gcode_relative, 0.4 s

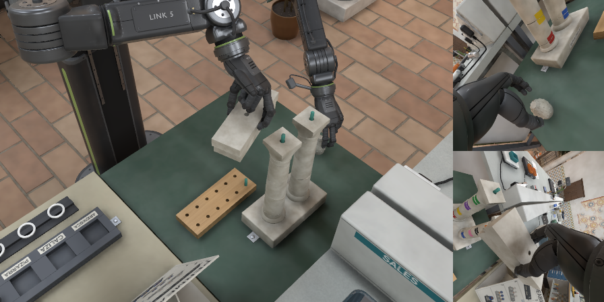R 604 -131 392, 6 -41 -91, 98 21 -3, 52, tips 12 10 105, 20 75 107, 5 74 105, -8 36 47, -18 35 43. L 613 192 66, 0 0 -100, -86 51 0, 56, tips 13 -5 105, 20 -73 106, 6 -74 105, -8 -34 55, -18 -33 50. Base. Camera 998 -637 1067, -42 48 -77, 76 66 0

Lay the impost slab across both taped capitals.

T1 G91 G1 X39.1 Y73.9 Z6.5 A-0.5 B-0.3 C-11.3 S37.2
T1 M100 (thumb) 1.2 0.4 -0.1
T1 M100 (middle) -0.4 -1.0 -0.4
T2 G91 G1 X0.0 Y0.8 Z-0.2 A0.0 B0.0 C0.0 S56.1
